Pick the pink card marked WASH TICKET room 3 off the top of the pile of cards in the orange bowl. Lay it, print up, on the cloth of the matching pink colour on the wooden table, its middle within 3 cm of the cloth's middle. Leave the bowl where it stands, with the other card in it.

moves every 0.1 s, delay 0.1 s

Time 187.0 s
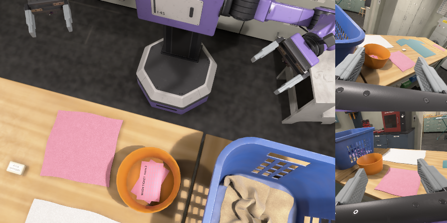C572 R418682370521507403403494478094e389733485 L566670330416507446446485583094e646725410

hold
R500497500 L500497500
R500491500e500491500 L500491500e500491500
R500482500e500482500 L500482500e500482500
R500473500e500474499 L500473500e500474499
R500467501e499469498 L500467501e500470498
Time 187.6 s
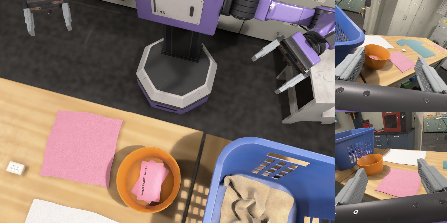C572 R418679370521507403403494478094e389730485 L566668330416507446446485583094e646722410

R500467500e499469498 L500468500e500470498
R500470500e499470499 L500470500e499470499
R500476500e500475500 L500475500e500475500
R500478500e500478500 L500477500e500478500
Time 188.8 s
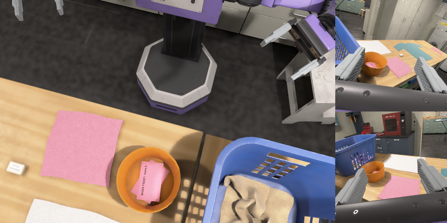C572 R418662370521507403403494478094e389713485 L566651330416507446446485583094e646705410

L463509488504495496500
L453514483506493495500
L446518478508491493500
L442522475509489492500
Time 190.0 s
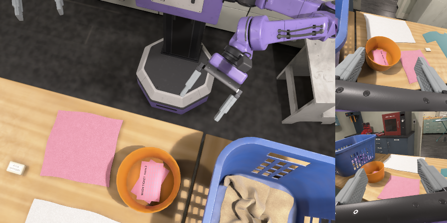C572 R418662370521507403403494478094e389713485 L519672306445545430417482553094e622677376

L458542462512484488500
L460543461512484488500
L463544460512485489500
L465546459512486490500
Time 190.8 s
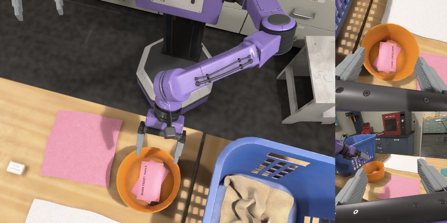C572 R418662370521507403403494478094e389713485 L493701280483574435402494520094e574671360

L487539470504494496500
L492532476502496497500
L496520484501498499500
hold
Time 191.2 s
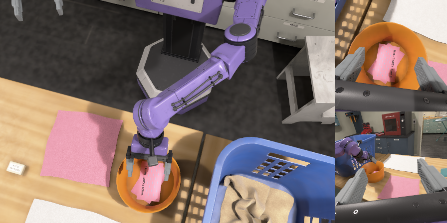C572 R418662370521507403403494478094e389713485 L488714269493579439401500511094e553680360

hold
hold
hold
hold
L500509497500500501494
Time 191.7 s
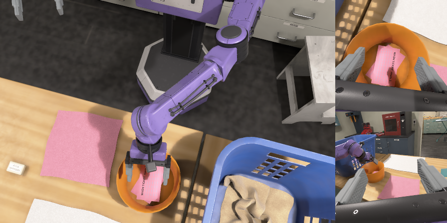C572 R418662370521507403403494478094e389713485 L487717267494579439401500510094e549683361

L500519494
L500532492501501502500
L500539491502501503500
L500545492
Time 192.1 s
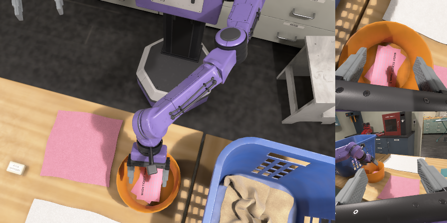C572 R418662371521507403403494478094e389713485 L487722266493579439401499511088e549686360

L500546493501501502500
L499543496
L500538497500501501500
L500530499
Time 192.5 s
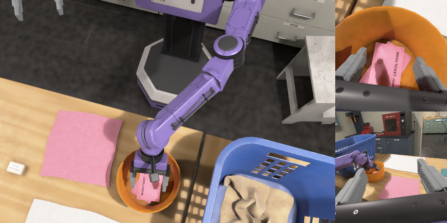C572 R418662370521507403403494478094e389713485 L487737264490580441401496512088e549693359

L501523499
L500513500
hold
hold
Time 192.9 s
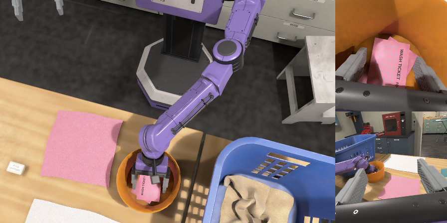C572 R418662370521507403403494478094e389713485 L487745263489580441401496512088e549697358

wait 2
L500501500
L500502500
L500503500
L500504500
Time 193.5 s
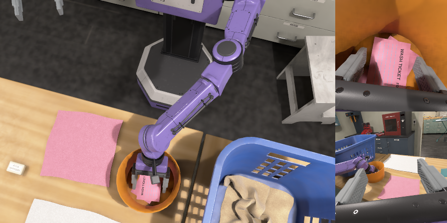C572 R418662370521507403403494478094e389713485 L487746263489580441401496512088e549698358

L500504500
L500505500
L500504500
L500505500
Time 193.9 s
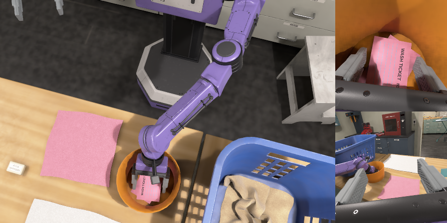C572 R418662370521507403403494478094e389713485 L487747263489580441401496512088e549698358

L500506500
L500500500
hold
hold
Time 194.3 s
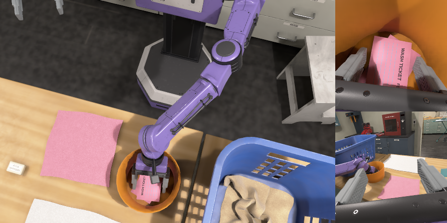C572 R418662371521507403403494478094e389713485 L487748263490579440401496512088e549699358

hold
hold
hold
L500500500500500498500
L500500500500500496500
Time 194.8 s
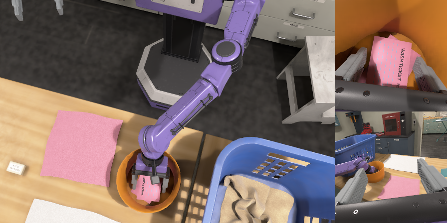C572 R418662370521507403403494478094e389713485 L487748263489580441401496512088e549699358

hold
hold
hold
hold
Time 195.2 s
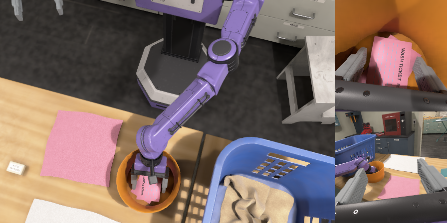C572 R418662370521507403403494478094e389713485 L487747263492580441401499512088e546699359

L500500500499500500497
hold
L500500500500500500497
hold
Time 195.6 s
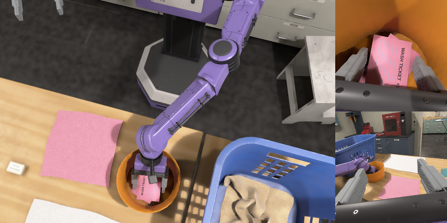C572 R418662370521507403403494478094e389713485 L487748263492580440401499512082e546699359

L501500500500500500497
L500500500
L500500500500500500497
hold
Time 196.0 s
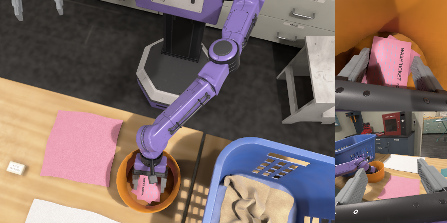C572 R418662370521507403403494478094e389713485 L487747263492580440401499512076e547699359

L500500500500500500497
hold
L500498500
L501491500
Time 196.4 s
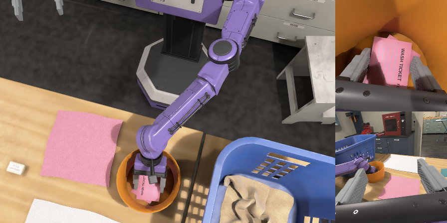C572 R418662370521507403403494478094e389713485 L487747263492580440401499512076e546699359

L501481500
L501467501
L501456502
L502446504
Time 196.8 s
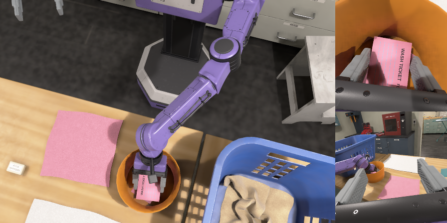C572 R418662370521507403403494478094e389713485 L487741263492580440401499512076e547696359

L502442506
L503445507
L503455507
L503471504
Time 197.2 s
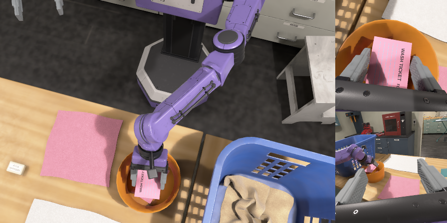C572 R418662370521507403403494478094e389713485 L488722265492580440401499512076e548688360

hold
hold
L500499500
hold
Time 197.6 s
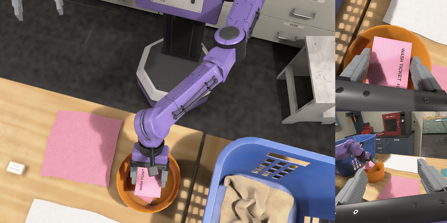C572 R418662370521507403403494478094e389713485 L488717266492580440401499512076e548684361

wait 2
L490498504499502500500
L479496509499505500500
L465494515497508501500
L456494520496512502500
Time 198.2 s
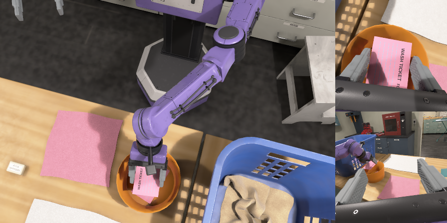C572 R418662370521507403403494478094e389713485 L486717267491579440401499514076e547684361

L448496524495515503500
L443499527494519503500
L441503528493521504500
L441507528493522504500
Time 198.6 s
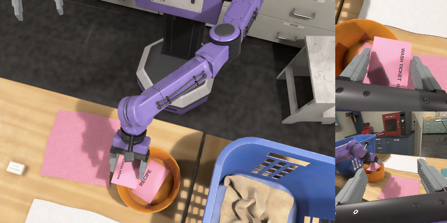C572 R418662370521507403403494478094e389713485 L470715274480576438404498529076e544684363

L442511528493522504500
L443514529493522504500
L444520530493521504500
L445524529493520504500
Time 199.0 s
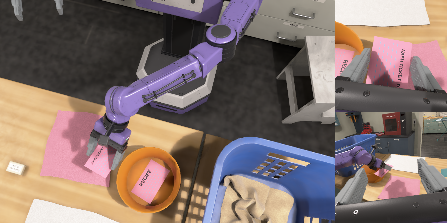C572 R418662370521507403403494478094e389713485 L450718284461570440415498552076e541687363

L448532528494519504500
L453537525494516503500
L463540520496511502500
L473540515
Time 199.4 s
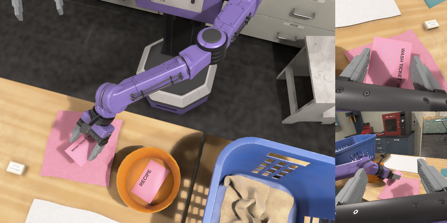C572 R418662370521507403403494478094e389713485 L433728293446564445428499570076e535694365

L483535509
L490529506
L495522502
L498518500
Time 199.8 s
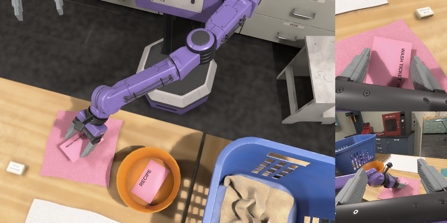C572 R418662370521507403403494478094e389713485 L425740297443563447432500573076e529701370

L499514499
L499512499
L500509499
L500507500
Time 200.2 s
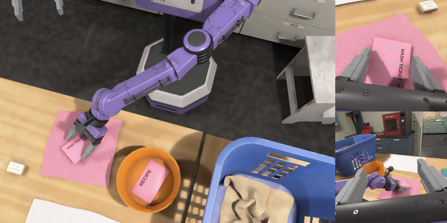C572 R418662370521507403403494478094e389713485 L425745297443562447432500573076e527705371

hold
L500502500
hold
hold
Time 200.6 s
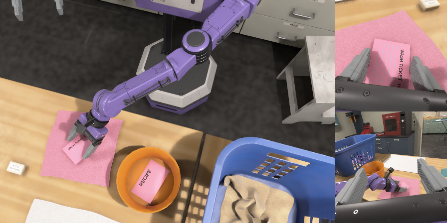C572 R418662370521507403403494478094e389713485 L425747297443562447432500573076e526706372

hold
L500500500500500500519
hold
hold
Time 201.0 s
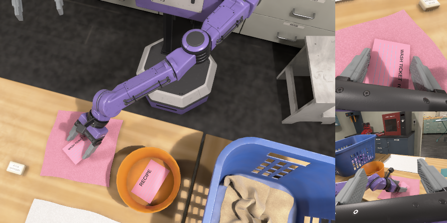C572 R418662370521507403403494478094e389713485 L424747297443563447432500573090e526706372

hold
L501498500
L503490502
L507481505
L512469511502500499500
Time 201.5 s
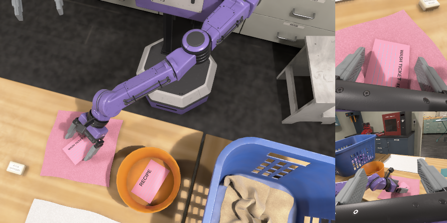C572 R418662370521507403403494478094e389713485 L425746297443563447432500573094e527705371

L518461515504500497500
L524452521507500493500
L528447524509500491500
L530447527510500490500
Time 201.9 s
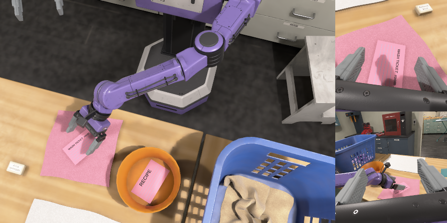C572 R418662370521507403403494478094e389713485 L430735301445566448431500573094e536695365

L529450526509500490500
L526459523508501491500
L521467518506501493500
L514480512
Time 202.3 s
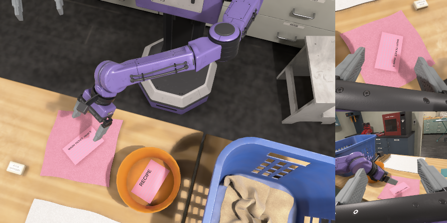C572 R418662370521507403403494478094e389713485 L439718309453576455431500573094e544682363

hold
hold
hold
hold
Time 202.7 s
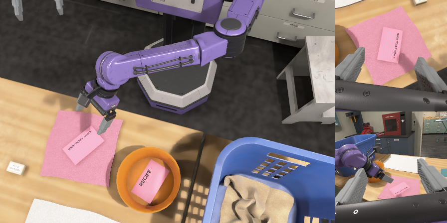C572 R418662370521507403403494478094e389713485 L443713312455579458432500573094e546678363

hold
hold
hold
hold
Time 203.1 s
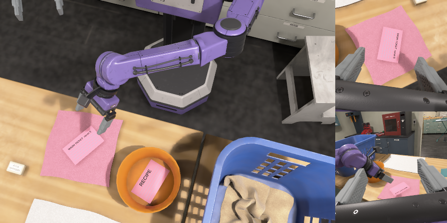C572 R418662370521507403403494478094e389713485 L443713312455579458432500573094e546678363

hold
hold
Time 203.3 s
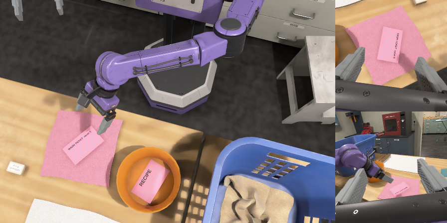C572 R418662370521507403403494478094e389713485 L443713312455579458432500573094e546678363

hold
hold
hold
hold
L500499500
done
